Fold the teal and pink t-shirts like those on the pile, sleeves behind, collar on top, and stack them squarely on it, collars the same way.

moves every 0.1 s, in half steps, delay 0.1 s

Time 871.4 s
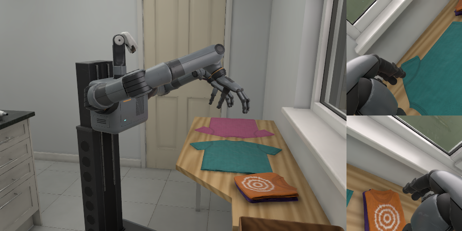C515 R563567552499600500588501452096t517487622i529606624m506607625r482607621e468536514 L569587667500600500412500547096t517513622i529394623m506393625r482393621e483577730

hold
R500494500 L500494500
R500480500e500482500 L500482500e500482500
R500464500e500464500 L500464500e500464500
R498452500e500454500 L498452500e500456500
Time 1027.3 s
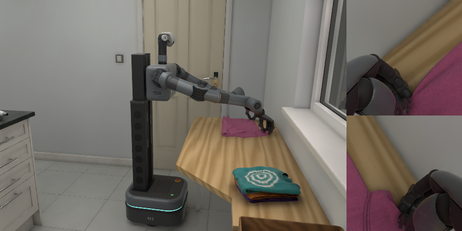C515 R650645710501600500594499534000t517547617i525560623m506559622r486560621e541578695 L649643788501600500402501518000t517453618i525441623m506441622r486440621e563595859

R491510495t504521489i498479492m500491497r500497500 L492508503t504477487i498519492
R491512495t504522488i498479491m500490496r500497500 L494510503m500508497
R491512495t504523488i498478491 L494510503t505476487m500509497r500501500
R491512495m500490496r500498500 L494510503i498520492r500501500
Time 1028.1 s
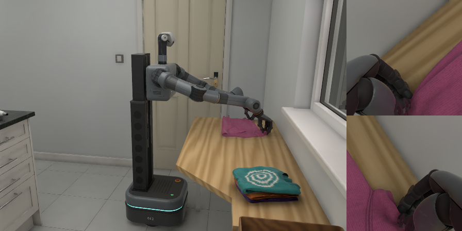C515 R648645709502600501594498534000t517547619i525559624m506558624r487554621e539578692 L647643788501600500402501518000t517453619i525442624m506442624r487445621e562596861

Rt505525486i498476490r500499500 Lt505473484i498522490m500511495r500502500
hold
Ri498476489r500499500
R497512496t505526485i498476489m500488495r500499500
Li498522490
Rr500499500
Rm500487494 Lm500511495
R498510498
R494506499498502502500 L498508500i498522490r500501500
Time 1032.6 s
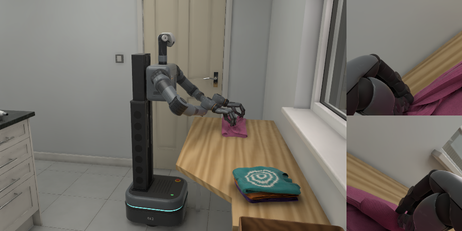C515 R599635719538588472572452449000t517547620i524558625m506557624r487550621e509594673 L631638791549587492415550515000t515451620i524447623m506443625r487450621e543607878

R490512502498504498500 L496504501
R490510502 L496504501498500498500
R492508503500502498500
L498502500
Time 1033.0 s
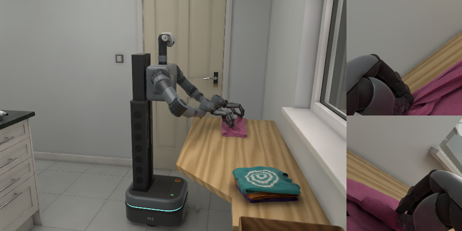C515 R596638719539587470570451448000t517547620i524558625m506557624r487550621e508596674 L630639791551586491416552515000t515451620i524447623m506443625r487450621e541608878

R500502500
hold
hold
R502492500500498502500
R506484499
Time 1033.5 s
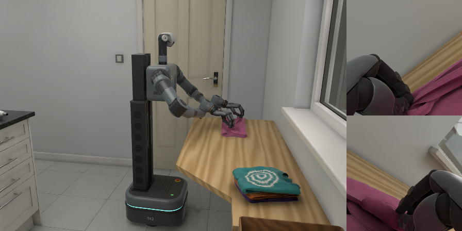C515 R596638719539587469570451448000t517547620i524558625m506557624r487550621e508597674 L630639791551586491416552515000t515451620i524447623m506443625r487450621e541609878

R510480498502498502500e505484493 L498500502
R512478498502496502500e507482493
R513480496e505486493
R515484495502498500500 L498500500
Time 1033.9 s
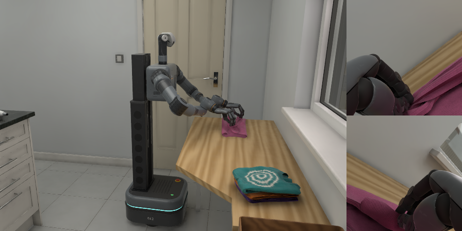C515 R598634719538588471571452449000t517547620i524558625m506557624r487550621e509594673 L630639791551586491416552515000t515451620i524447623m506443625r487450621e541609879

R518490497502498500500
R518498497 L498500500
R518504497
R516508497498500498500 L498500502
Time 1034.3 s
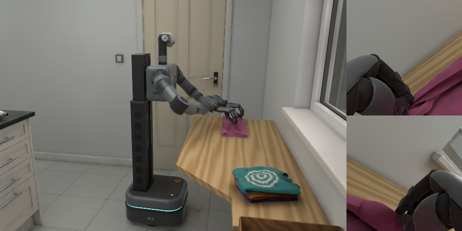C515 R602632718538588473572453449000t517547620i524558625m506557624r487550621e510593673 L629639791551586491416552515000t515451620i524447623m506443625r487450621e541609879

R510510498497500496500
R502512500 L498500500
R496514501500504498500
R494516501498504498500
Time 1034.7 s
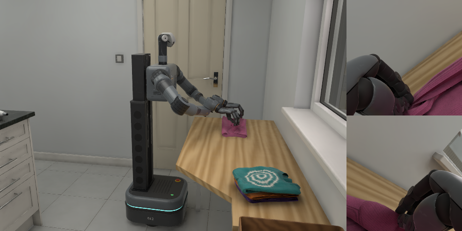C515 R604634718540587472571451450000t517547620i524558625m506557624r487550621e511594674 L629639791551586491416552515000t515451620i524447623m506443625r487450621e541609879

R494516501498504498500 L498500500
R494512501
R496506501500502500500
R498502500
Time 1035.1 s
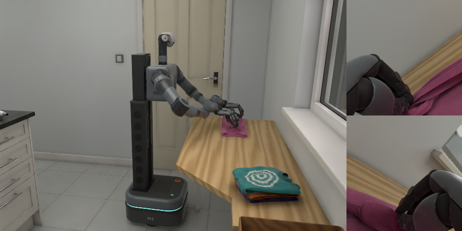C515 R603638718540587470569450448000t517547620i524558625m506557624r487550621e511596675 L629639791551586491416552515000t515451620i524447623m506443625r487450621e541609879

hold
hold
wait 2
R506488499502496502500 L502496500
R510476498505494503500 L504494499500500502500
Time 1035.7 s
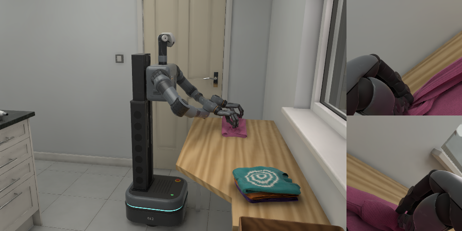C515 R603638718540587470569450448000t517547620i524558625m506557624r487550621e511596675 L629639791551586491416552515000t515451620i524447623m506443625r487450621e541609879

R511472496505492505500e500474486 L506494499
R511472496503490506500e502472487 L506494499502500502500
R513472496503490506500e500474488 L504494499
R516474497505490507500 L504494499501500504500
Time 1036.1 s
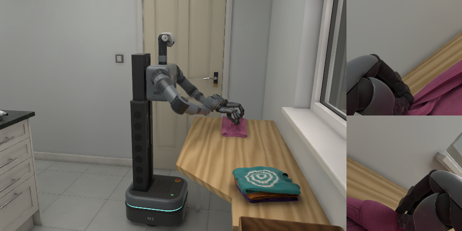C515 R605633718538589474574454451000t516547620i524558625m506557624r487550621e511591673 L630638791550586492415551515000t515451620i524447623m506443625r487450621e542608879

R517476495505490507500 L506494499
R519476495505488507500 L506494499500500502500
R519480495505488507500 L504496499500500502500
R521484494503488508500 L504496499500500502500
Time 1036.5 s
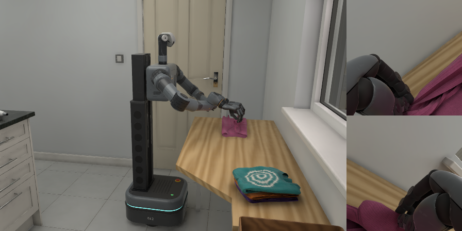C515 R609627717535592481580460456000t516547620i524558625m506557624r487550621e511587670 L631637791548587492414549515000t515451620i524447623m506443625r487450621e543607878

R523490494504486510500 L506496499501500504500
R525492494506486509500 L506496499
R529496493506484509500 L506496499500500502500
R535496492504482511500 L506496499501500504500
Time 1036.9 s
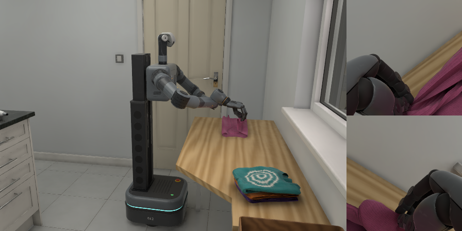C515 R614625716530594487587467463000t516547620i524558625m506557624r487550621e511583669 L632636791546588492413547516000t515451620i524447623m506443625r487450621e544606878

R541496491504478513500 L506498499501500504500
R543498491504478513500 L506500499501500504500
R543498489504478513500e521476504 L506498499
R539498491504480511500e523474506 L506496499500500502500
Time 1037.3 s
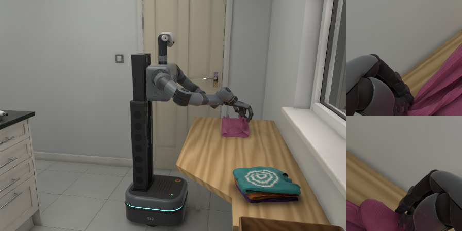C515 R622625715522597494594477476000t516547620i524558625m506557624r487550621e514579670 L633636791544590493412544516000t515451620i524447623m506443625r487450621e546606877

R533496492502484510500 L504498499500500502500
R525496494501488508500 L504498499500500502500
R511496496
R500496500
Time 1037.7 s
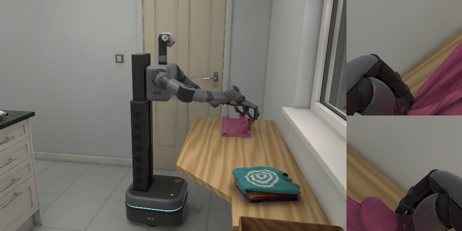C515 R630624713514599498598486488000t516547619i524558625m506557625r487550621e519575672 L634636790542590493411543516000t515451620i524447623m506443625r487450621e547605876

R488494502499502494500 L496500501
R480492503499506492500i498476489
R474490504498510490500 L496500501
R473490507498512490500 L496500501500500498500
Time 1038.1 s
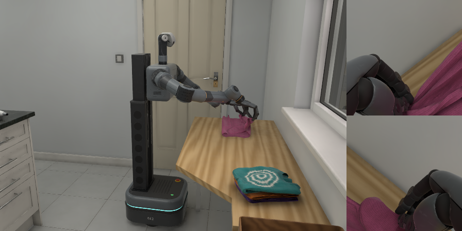C515 R628623713517599498598483487000t516547619i524558625m506557625r487550621e518575670 L634636790542590493411543516000t515451620i524447623m506443625r487450621e546605877

R473496507498512490500 L496500501
R475498506498512490500 L496500501500500498500
R477504506496512490500 L494500501500500498500e499496506
R477510506496514490500 L494502501500500498500
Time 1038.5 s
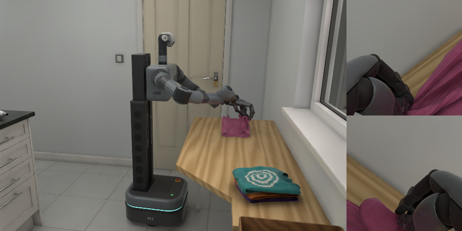C515 R622622715524597495594475478000t516547620i524558625m506557625r487550621e513577669 L633636791543590493412544516000t515451620i524447623m506443625r487450621e546605877

R475512506498516490500 L496504501499500496500
R475516506498516490500 L494506501
R475518506496516490500 L492504501499500496500
R477520506494516491500 L492504503
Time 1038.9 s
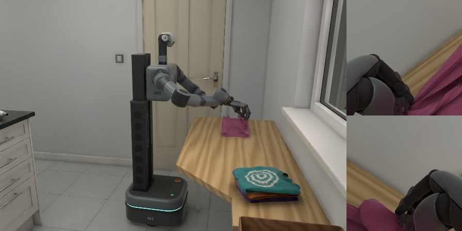C515 R617624716531595490589468468000t516547620i524558625m506557625r487550621e511582669 L632636791545589492413546516000t515451620i524447623m506443625r487450621e545606878

R477520506497516492500m500487494e503516508 L494506503500500498500
R479518506497516492500 L496504501500500498500
R481518505497514494500t506528484i498476488 L494504501500500498500
R481518505497512494500 L494504501499500496500
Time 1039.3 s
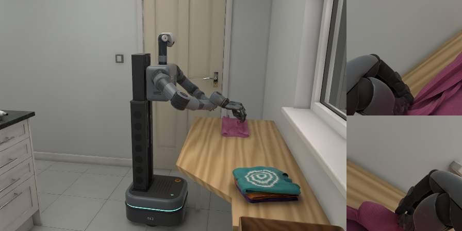C515 R612628716535592483582461459000t516547620i524557625m506556625r487550621e511586670 L631637791547588492414548516000t515451620i524447623m506443625r487450621e544607878

R483516505495510495500 L496504501
R483516505495510495500i498475488r500499500 L496504501
R483516505497508496500 L496504501500500498500
R484516503497508496500 L494502501
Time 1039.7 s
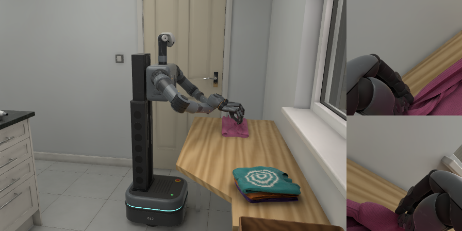C515 R608632717538590477577456453000t516547620i524558625m506557625r487550621e511590672 L630638791549587492414549516000t515451620i524447623m506443625r487450621e542607879

R486514502497508494500 L496502501
R487516504497508496500 L496502503498500498500
R487516504498506498500 L496502501
R487514504497506496500 L496502501500500498500
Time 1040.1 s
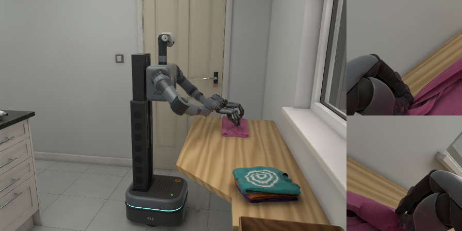C515 R605635718539588473572453450000t516547620i524558625m506557625r487550621e511594674 L629639791550586491415551515000t515451620i524447623m506443625r487450621e541608879

R488514502497506496500 L496502501
R490512502498506498500 L496504501
R494508501
hold
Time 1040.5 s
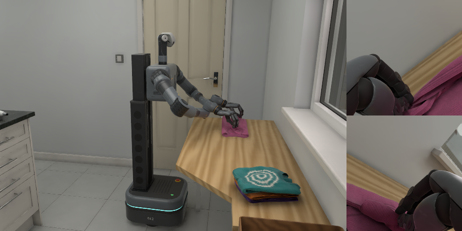C515 R602638718540587470569450448000t516547620i524558625m506557625r487550621e510597675 L628639791551586491416551515000t515451620i524447623m506443625r487450621e541609879

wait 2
Rt505525486i498477489m500488494r500501500 Lt506476487i499517492m500512494r500499500
R498500500502500502500t503512495i499486494m500493496r500504500 L498498500500500502500t504490495i499509496m500507496r500496500
R496500503503500504500t501492502i500499499m500502499r499511500 L496498501501500506500t502510502i500496500m500498499r499492500
R496500503503500506500t500489504i500500499r499508500 L496498501501500506500t502513504i500496501m500499500
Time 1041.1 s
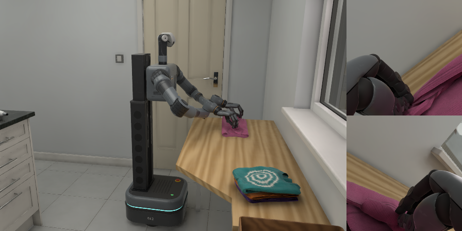C515 R602638718539587470569451447000t516547620i524558625m506557625r487551621e510597675 L628639791550586491415551515000t515451620i524447624m506443625r487449621e541608879

R496500503505500505500t501481503i501506499m500507499r499511500 L494500503501500506500t502520504i501490501m500493500r499490500
R494498503505498505500t500487503i500504500m500503500r500503500 L492500503501500508500t501511503i500495501m500496501r500495500
R493498505505498505500t500490501i501508501m500507501r499507500 L490498502501500508500t500510501i501492501m500492500r499492500
R493498505505500505500t500498500i500503500m500502500r500502500 L490498502501500508500t500501500i500499500m500499500r500498500
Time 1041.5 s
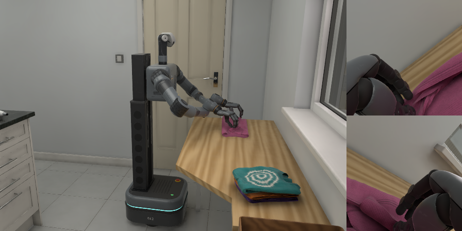C515 R601639719535590473572456446014t517531624i525562624m506562624r486562621e510597675 L627639792545589492413546516012t517468624i525439625m506439625r486439621e541608880

R489500506505500507500t500497499i500505500m500505500r500505500e499492496 L488498502502500510500t500505500i501494500m500495500r499494500
R485498509506498509500t500500499i500501500m500501500r500501500 L482498503502500512500t500501500i500499500m500499500r500499500
R482498511508496509500t500497500i500503500m500504500r500504500 L478498504502500514500t500505500i501495500m500495500r500495500
R478498514508496509500t500497500i500502500 L477498506504500513500t500501500i500499500m500499500r500499500
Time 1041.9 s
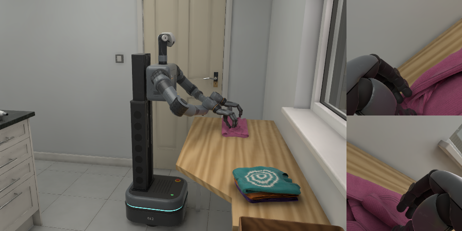C515 R598638721531592477574462445022t517528623i525566625m506566624r486566621e509595674 L623639792539592493410539516020t517472624i525435625m506435625r486434621e541606881

R480496514508496511500i500503500m500503500r500503500 L477496506504500513500t500503500i500497500m500497500r500497500
R480496512508496511500t500497500m500502500r500502500 L476496504502500514500i500498500e508486509
R480492512508496511500i500502500m500502500r500502500 L476490504502500514500t500502500
R480486512506496513500t500498500i500502500m500502500r500502500 L476482504504500513500
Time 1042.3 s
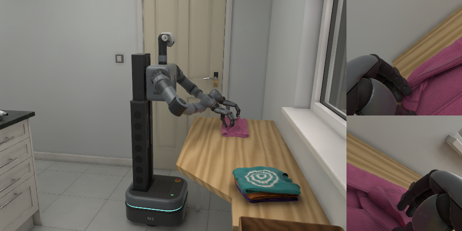C515 R594638724524596484579471445027t517525623i525569625m506569624r485569621e507595673 L618639793529596495406529517025t517474624i525432625m506432625r486432621e542604882

R480480512506494513500t500498500i500502500r500502500 L476474504504500513500
R479478510508494511500 L478472504502500514500
R487486506505496507500 L486482502502502510500
hold
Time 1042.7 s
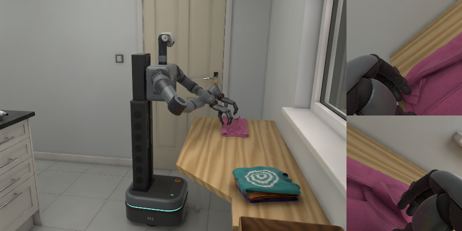C515 R589634726516598490583481447031t517523623i526571625m506571624r485571621e506593671 L612634794519598497403519517027t517475624i526431625m506431625r485431621e544601884

hold
hold
L498500500
L498500500
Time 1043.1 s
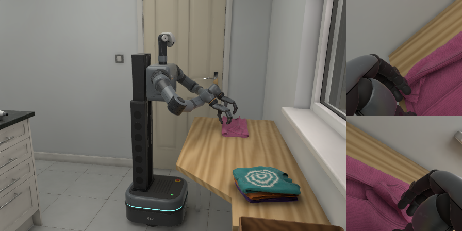C515 R588634727515598491583482448032t517522623i526571625m506571624r485571621e506593671 L612633794517598497403517518027t517475624i526431625m506431625r485431621e544600884

hold
Rm500501500
R504496497503500504500t500498500i500502500m500502500r500502500
R509492494508500511500t500499500i500501500m500501500r500501500e510484498
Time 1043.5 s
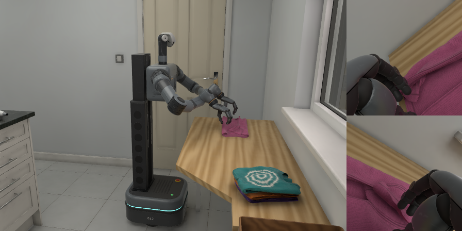C515 R588634727515599491583483448032t517522623i526571625m506571624r485571621e506593671 L612633794517598497403517518027t517475624i526431625m506431625r485431621e544600884

R515490493511502514500t500497500i500503500m500503500r500503500
R517490493511502514500t500499500i500501500m500501500r500501500
R517490493511502516500t500496500i500504500m500504500r500504500
R519492493511502516500t500499500i500501500m500501500r500501500
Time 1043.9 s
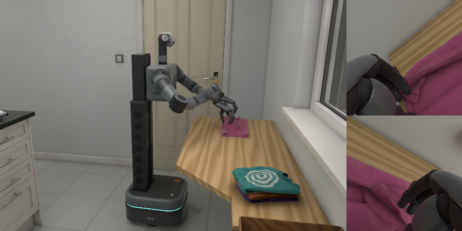C515 R591632725504600498584496446037t517520623i526573625m506574624r485574621e508590671 L612633794517598497403517518027t517475624i526431625m506431625r485431621e544600884

R519492493509502515500t500495500i500504500m500505500r500504500
R517496493509502515500t500499500i500501500m500501500r500501500
R519496493511502514500t500495500i500505500m500505500r500505500
R519498491511502514500t500499500i500501500m500499500r500501500
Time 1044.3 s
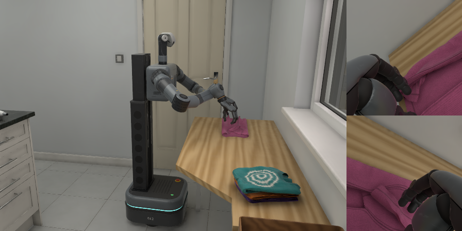C515 R595631724492599506583510445043t516517623i526576625m506577625r485577621e512589672 L612633794517598497403517518027t517475624i526431625m506431625r485431621e544600884

R521502490511504516500t500494500i500505500m500505500r500505500
R523504490513504518500t501500500i500499500m500501500r500500499
R525504490513502516500t500494500i500505500m500506500r500505500
R525506490511502514500t501500500i500501500m500501500r500501500
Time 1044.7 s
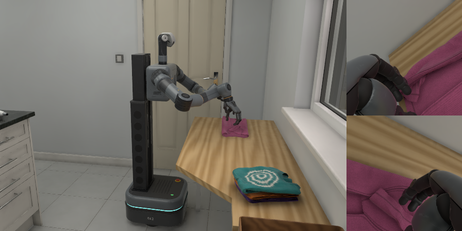C515 R599631723479597515579526444050t517514623i526579625m506580625r484580621e516588674 L612633794517598497403517518027t517475624i526431625m506431625r485431621e544600884

R521506492508502513500t500495500i501505500m500504500r500505500
R515508493508502511500m500503500
R509510494505502507500
R504512499
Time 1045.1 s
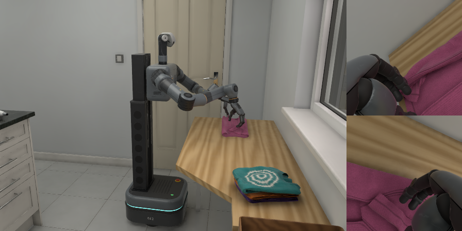C515 R603633721470593522575537445058t517510623i527584625m506584625r484584621e520588677 L612633794517598497403517518027t517475624i526431625m506431625r485431621e544600884

R500516500
R500518500
R498516502
R498510502
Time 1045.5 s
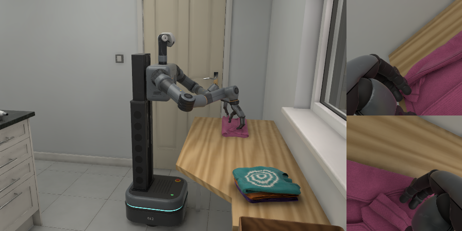C515 R603636721470593522575538445059t517509623i527584625m506585625r484585621e520589678 L612633794517598497403517518027t517475624i526431625m506431625r485431621e544600884

R495504505
R489500508
R485498509
R484498511
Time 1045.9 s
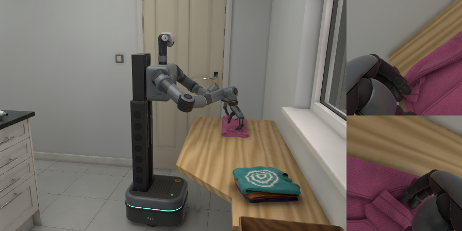C515 R602637723470593522575537445059t517509623i527584625m506585625r484585621e520590678 L612633794517598497403517518027t517475624i526431625m506431625r485431621e544600884

R482500513
R480500514
R482498513e495494493
R484498513e495496495
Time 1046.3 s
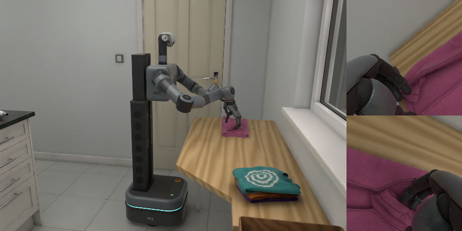C515 R598637725470593522575537445059t517509623i527584625m506585625r484585621e518591677 L612633794517598497403517518027t517475624i526431625m506431625r485431621e544600884

R486498513
R486498511
R486498511
R486496511
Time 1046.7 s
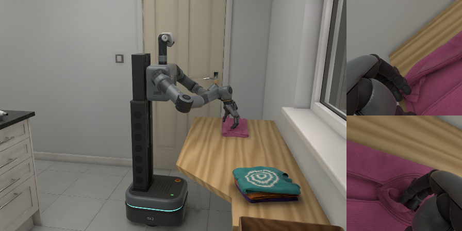C515 R594636728470593522575537445059t517509623i527584625m506585625r484585621e517591676 L612633794517598497403517518027t517475624i526431625m506431625r485431621e544600884

R486496511
R486496511
R488496510
R488496510
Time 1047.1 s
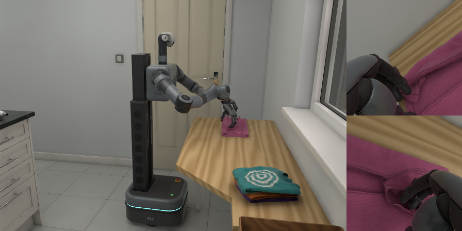C515 R591636730470593522575537445059t517509623i527584625m506585625r484585621e516591676 L612633794517598497403517518027t517475624i526431625m506431625r485431621e544600884

R487498508
R487498508500500498500
R487498508
R488498510498500498500
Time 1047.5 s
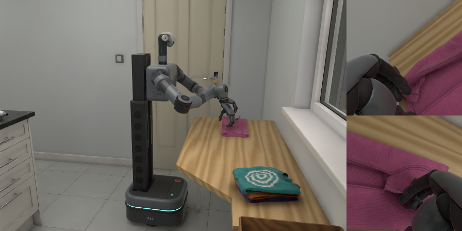C515 R589635732471593522575536445059t517509623i527584625m506585625r484585621e515591675 L612633794517598497403517518027t517475624i526431625m506431625r485431621e544600884

R487498508498500498500
R489496508498500498500
R493496505
R496498503500500498500
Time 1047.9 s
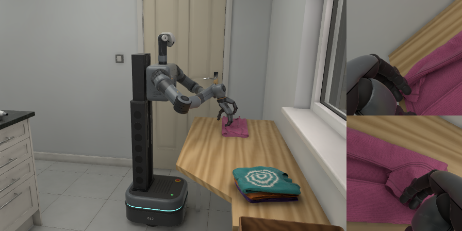C515 R586634734472594520576534444059t517509623i527584625m506585625r484585621e514592675 L612633794517598497403517518027t517475624i526431625m506431625r485431621e544600884

hold
hold
R500498502500498500500t500501500m500499500r500499500 Li500501500
R505492505498490498500 L498496500500506500500i500499500m500499500r500499500
R512484510497484496500t500502500i500498500m500498500r500498500 L496492503500512500500t500501500
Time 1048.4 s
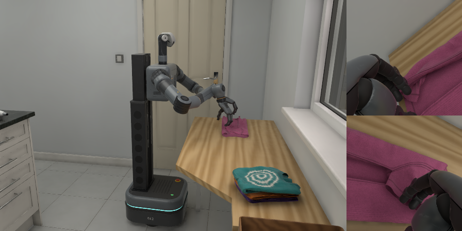C515 R586634734473594520576534445059t517509623i527584625m506585625r484585621e514592675 L612633794517598497403517518027t517475624i525431625m506431625r485431621e544600884

R515480514497480494500t500505500m500499500 L496490503500514502500
R515480516495478493500t500502500m500498500r500498500 L496490503500516502500
R517478515495476493500t500505500i500498500 L496488503500518502500
R519478515497474492500t501510499i500494499m500496499r500498500 L495490505500520502500t500501500i500499500m500499500r500499500
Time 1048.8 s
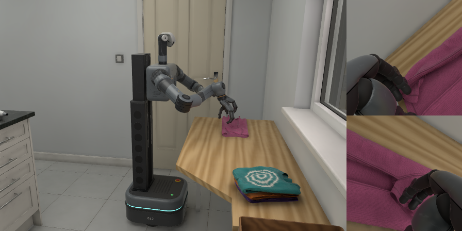C515 R589630736474596513585529456054t517512623i527583625m506583625r484583621e517590676 L611632795516599496405516528029t517476624i526430625m506430625r485430621e543597887

R519478517499472492500t500501500i500499500m500499500 L494490503500522502500
R520482519497472492500t500506500i500496500m500497500r500498500 L494490503500522502500t500501500
R522486521497470492500t499495501i500501501m500499501 L496490503500522500500
R524492522499470494500t500497500i500499500m500498500r500498500 L496492503498522500500t500501500i500499500m500499500r500499500
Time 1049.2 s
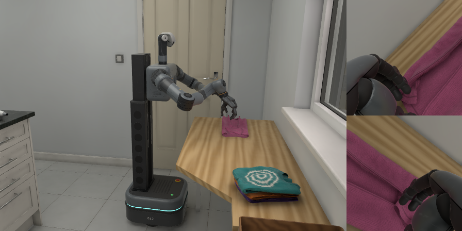C515 R593626740477597506594523474047t517517623i527580625m506581624r484581621e520588677 L610629795513599494411515543030t517477624i526429625m506429625r485429621e542592891

R526496524501468494500 L494492503500524502500
R527496528501468492500t500499500m500499500r500498500e516490507 L494492503500526502500t500502500
R529498529499468492500 L494494503500526502500
R532496531501466494500 L494496503500526502500i500499500m500499500r500499500
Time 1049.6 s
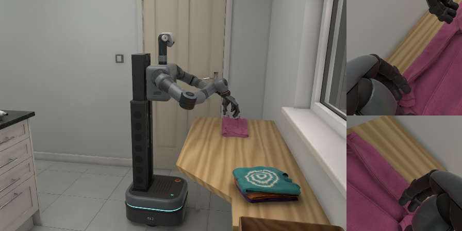C515 R599625745482598501598519497048t517514623i526579625m506579624r485579621e523586678 L609628796511599492420514559032t517477624i526429625m506429625r485428621e542587895

R532498531501464494500t500505500i500497500m500499500 L496498501500526502500
R534498533501464494500t500502500i500499500r500499500 L496498501500528500500t500501500i500499500m500499500r500499500
R534498535501464494500t500506500i500497500m500498500 L494500501500528500500
R535496537503464493500t500499500i500499500m500499500r500499500 L494500503502528502500t500501500i500499500m500499500r500499500
